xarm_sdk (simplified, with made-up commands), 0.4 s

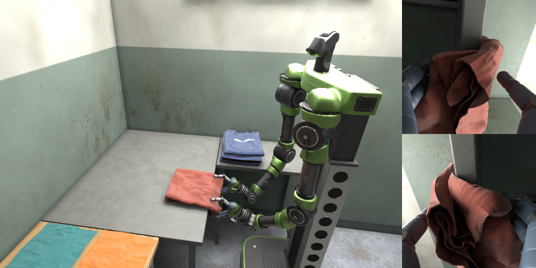R 455 -105 806, 100 0 5, 5 0 -100, 83, tips 0 -53 146, 12 47 146, -12 48 146. L 456 94 806, 100 0 6, -6 0 100, 80, tips 0 48 146, 12 -47 146, -12 -51 147. Base. Camera 411 1097 1760, 10 -88 -46, -99 -12 2
right.set_servo_cartesian([455.3, -105.1, 806.4, -87.4, 0.0, -89.9])
right.set_gripper_position(560)
right.move_thumb(0.0, -52.5, 145.7)
right.move_index(11.5, 47.1, 146.4)
right.move_middle(-11.5, 48.0, 146.5)
left.set_servo_cartesian([456.3, 94.3, 805.7, 86.4, 0.0, 89.8])
left.set_gripper_position(542)
left.move_thumb(0.0, 48.3, 145.6)
left.move_index(11.5, -47.1, 146.5)
left.move_middle(-11.5, -51.3, 146.9)
base.move(0.0, 0.0, 0.0)

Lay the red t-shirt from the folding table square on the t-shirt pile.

right.set_servo_cartesian([445.6, -105.3, 810.0, -89.8, -0.1, -90.0])
right.set_gripper_position(472)
right.move_thumb(0.0, -46.3, 145.7)
right.move_index(11.5, 39.3, 146.4)
right.move_middle(-11.5, 40.3, 146.4)
left.set_servo_cartesian([446.1, 94.3, 808.5, 88.4, -0.1, 89.9])
left.set_gripper_position(449)
left.move_thumb(0.0, 40.4, 145.6)
left.move_index(11.5, -39.4, 146.4)
left.move_middle(-11.5, -45.2, 146.9)
